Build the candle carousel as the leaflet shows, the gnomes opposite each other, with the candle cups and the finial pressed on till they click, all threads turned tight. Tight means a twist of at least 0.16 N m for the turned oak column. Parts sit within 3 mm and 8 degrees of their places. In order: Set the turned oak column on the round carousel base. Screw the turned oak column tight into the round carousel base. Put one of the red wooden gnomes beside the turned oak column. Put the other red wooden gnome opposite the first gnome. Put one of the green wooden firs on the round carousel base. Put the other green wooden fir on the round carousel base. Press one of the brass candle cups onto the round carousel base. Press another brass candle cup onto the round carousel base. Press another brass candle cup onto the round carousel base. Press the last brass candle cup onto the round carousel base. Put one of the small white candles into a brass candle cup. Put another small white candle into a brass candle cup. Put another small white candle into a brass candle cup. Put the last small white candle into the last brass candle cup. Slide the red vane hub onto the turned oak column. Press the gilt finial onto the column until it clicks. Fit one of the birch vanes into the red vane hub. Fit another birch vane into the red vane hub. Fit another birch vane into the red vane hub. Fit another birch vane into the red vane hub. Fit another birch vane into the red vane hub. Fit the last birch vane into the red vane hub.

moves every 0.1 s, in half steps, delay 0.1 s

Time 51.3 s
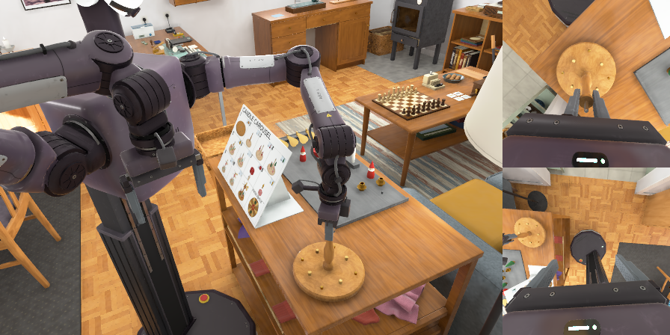C535 R456606375500600500415500447110e392533334 L540679422500600500537500593023e528585490

L498504502500604500500e500480490
L498504502500608500500
L498504502500608500500
L498504502500608500500e499476486
L498504502500608500500
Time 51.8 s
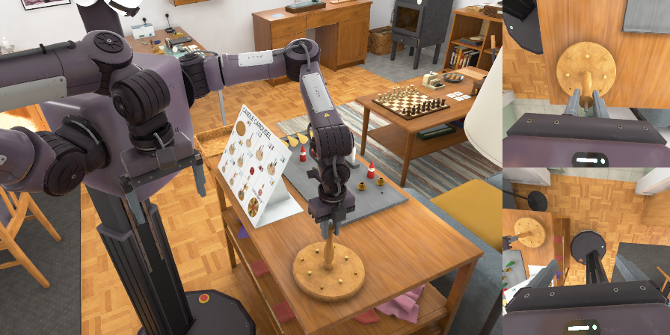C535 R456606375500600500415500447110e392533334 L540679422500600500597500525023e528580489

L498504502500608500500
L498504502500608500500
L498504502500608500500e496478480
L498504502500608500500
L498504502500608498500
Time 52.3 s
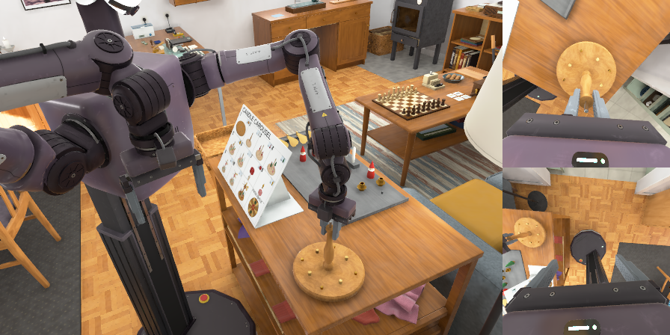C535 R456606375500600500415500447110e392533334 L540680422499600499571500430023e528573486

L498504502500608498500e498490490
L498504502500608500500e502506498
L498504502500608500500
L498502502500608500500e501506494
L498502502500608500500
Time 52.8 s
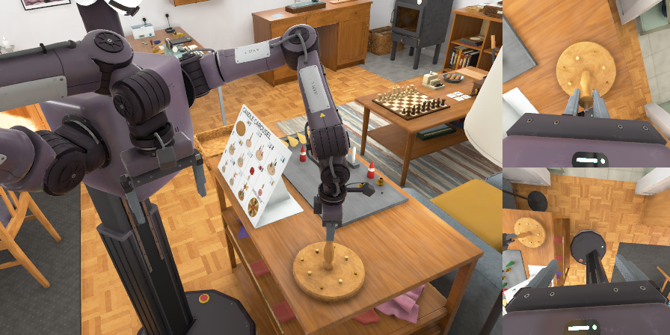C535 R457606375500600500415500447110e392533334 L540680422499600500476500403023e527570484

L498502502500608500500e500502498
L498502502500608500500e502510498
L498502502500608500500
L498502502500608500500e500504492
L498502500500608500500
